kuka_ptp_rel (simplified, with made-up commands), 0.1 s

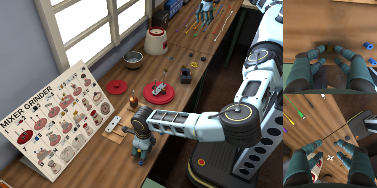R joints 68 75 -57 110 -91 103 68, 430 -354 201, 0 0 -100, -83 56 0, 36, tips 19 -26 131, 19 26 131, -19 26 131, -19 -26 131. L joints 53 92 -77 95 -91 66 -84, 366 527 24, 0 0 -100, 6 -100 0, 22, tips 18 19 131, 19 -19 131, -19 -19 131, -19 19 131. Torso joints 667. Base. Camera 148 926 815, 35 -62 -70, -87 -49 0

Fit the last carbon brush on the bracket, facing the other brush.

R: GRIP(35.8)
L: GRIP(11.4)
